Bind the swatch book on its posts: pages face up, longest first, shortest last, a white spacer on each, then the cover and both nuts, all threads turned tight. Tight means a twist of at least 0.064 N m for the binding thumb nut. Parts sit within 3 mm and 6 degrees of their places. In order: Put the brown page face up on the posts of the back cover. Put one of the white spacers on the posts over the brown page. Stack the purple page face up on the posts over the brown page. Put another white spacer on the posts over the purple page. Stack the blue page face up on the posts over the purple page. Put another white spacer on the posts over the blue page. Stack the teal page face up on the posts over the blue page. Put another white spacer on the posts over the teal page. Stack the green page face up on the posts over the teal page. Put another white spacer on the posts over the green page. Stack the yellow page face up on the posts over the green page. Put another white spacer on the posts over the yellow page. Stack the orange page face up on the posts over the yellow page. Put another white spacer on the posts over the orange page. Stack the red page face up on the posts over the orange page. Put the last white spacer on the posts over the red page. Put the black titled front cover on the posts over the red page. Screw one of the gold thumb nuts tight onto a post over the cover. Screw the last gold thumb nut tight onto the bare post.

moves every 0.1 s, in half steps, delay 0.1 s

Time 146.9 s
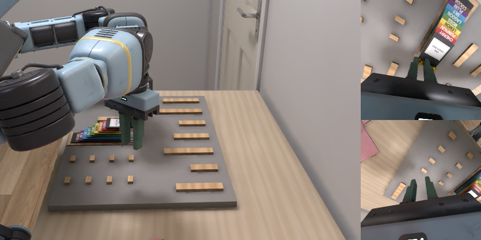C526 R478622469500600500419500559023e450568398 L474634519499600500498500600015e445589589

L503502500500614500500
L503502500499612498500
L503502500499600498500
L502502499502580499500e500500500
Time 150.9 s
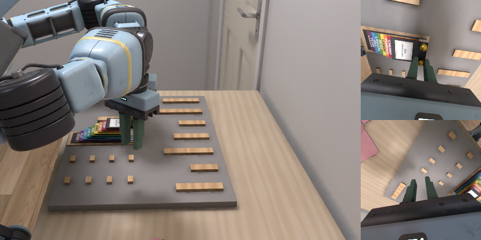C526 R478622469500600500419500559023e450568398 L474635519500600500599500487015e443577589

L503502500500616500500
L503502500500622500500e502516503
L503502500500620500500
L502502499499620498500e501510502
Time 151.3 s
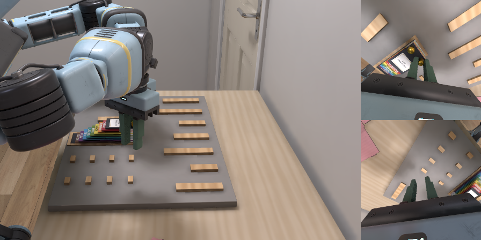C526 R478621469500600500419500559023e450568398 L474635519499600500556501417015e443581589

L502502499499622498500
L503502500502622499500
L503502500502620499500e503512498
L501502502500620500500
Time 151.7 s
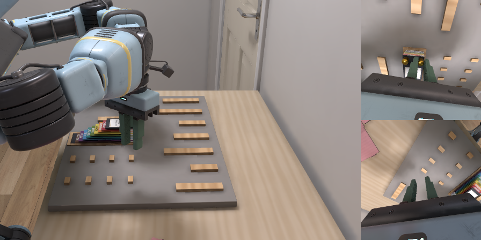C526 R478622469500600500419500559023e450568398 L474635519499600500460500408015e444583589

L501502502500620500500e501512502
L503502500500620500500
L503502500502618499500e502508499
L503502500500618497500
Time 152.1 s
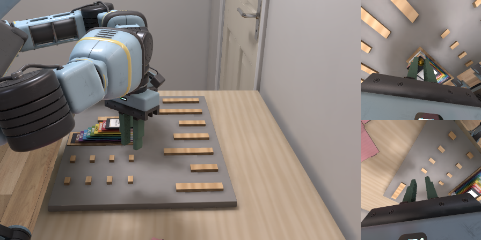C526 R478622469500600500419500559023e450568398 L474635519499600500403499474015e444585589

L501502502499620498500e500506503
L501502502500620500500
L503502500502618499500
L503502500502618499500e502508499
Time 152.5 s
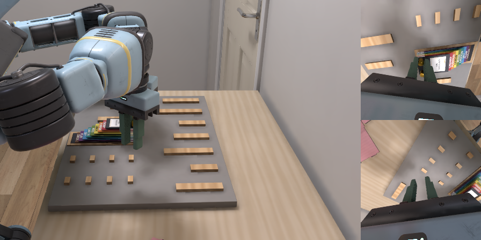C526 R478622469500600500419500559023e450568398 L474635519499600500419499559015e445587589

L503502500499618498500
L503502500499618498500e500508503
L503502500502618499500
L503502500502616499500e500504500
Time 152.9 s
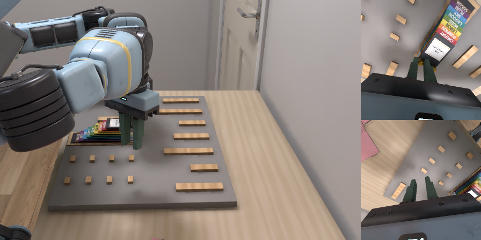C526 R478621469500600500419500559023e450568398 L474635519499600500484500599015e445589589

L503502500500614500500
L503502500500614500500
L503502500499602498500e500502500
L503502500499582498500
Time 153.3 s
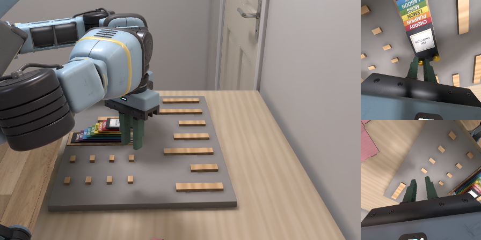C526 R478622469500600500419500559023e450568398 L474635519499600500570500572015e445590589

L503502500500556500500
L503502500502526499500
hold
hold
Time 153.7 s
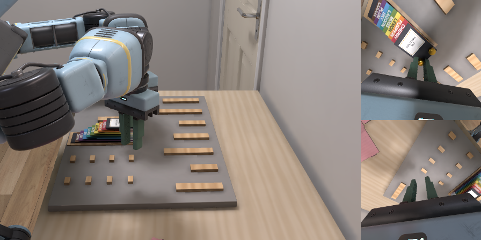C526 R478622469500600500419500559023e450568398 L474635519499600500586500551015e445590589

L500500500500500500500
hold
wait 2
L502502499500474500510
L503502500500446500507
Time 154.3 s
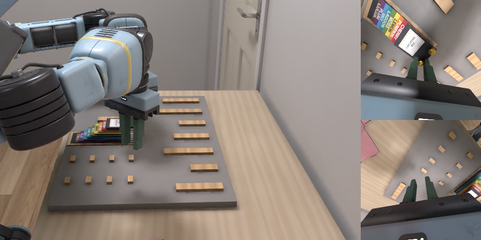C526 R478622469500600500419500559023e450568398 L474635519500600500582500557019e445590589

L503502500500418500500
L500500500500398500500e498492504
L499500498500390500500
L500498500500386500500
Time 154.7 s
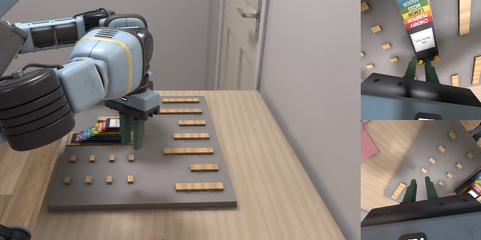C526 R478622469500600500419500559023e450568398 L474635519499600501514500599022e445589589

L500500500500384500500e498492501
L500500500500386500500
L500500500500386500500
L500500500500386500500e500496500
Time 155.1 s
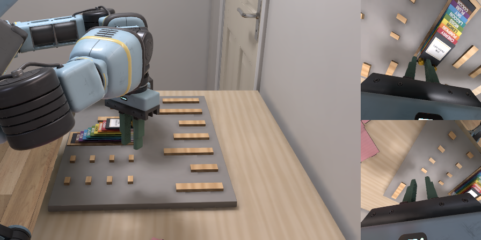C526 R478622469500600500419500559023e450568398 L474635519499600500434499575022e445588589

L500500500500386500500
L500500500500386500500e498490501
L500500500500386500500
L500498500500386500500
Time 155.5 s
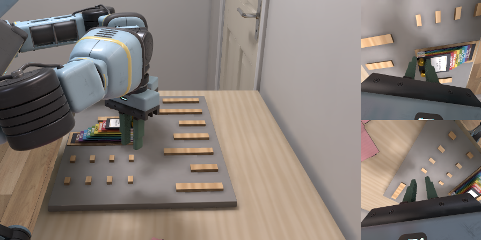C526 R478622469500600500419500559023e450568398 L475635519500600501400500510022e444587589

L500500500498386501500e498490501
L500500500498386501500
L500500500500386500500
L500500500500386500500e498492501
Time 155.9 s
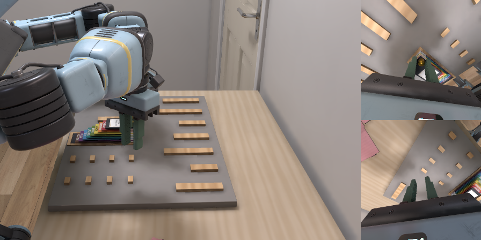C526 R478622469500600500419500559023e450568398 L475635519499600500428500431022e444585590

L500500500500386500500
L500498500500386500500e499486498
L499500498500386500500
L500500500500386500500
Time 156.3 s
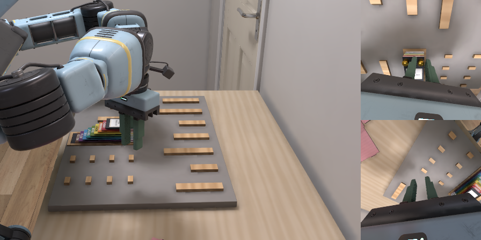C526 R478622469500600500419500559023e450568398 L475635519500600501505501400022e444583589

L500500500498388501500e498488501
L500500500498386501500
L500500500500386500500
L500500500500390500486e497486500
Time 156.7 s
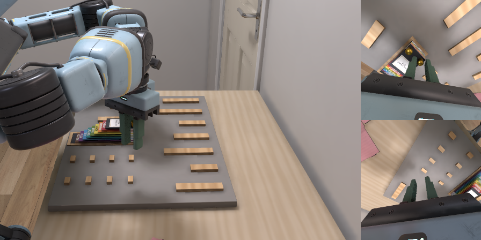C526 R478622469500600500419500559023e450568398 L474635519499600500585501447022e444581589

L500498500500410500500
L500498500500438500500
L502500499500488500500
L502500499500538500500
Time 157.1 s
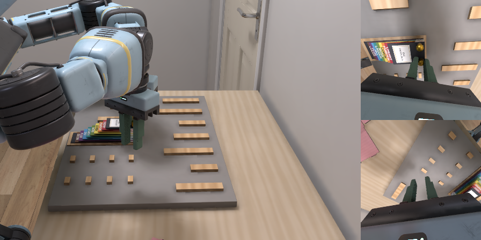C526 R478622469500600500419500559023e450567398 L474635519499600500597501477015e443579589

L502500499499580498500e502506499
L500502500499606498500
L500502500500616500500
L502502499500618500500e503512498
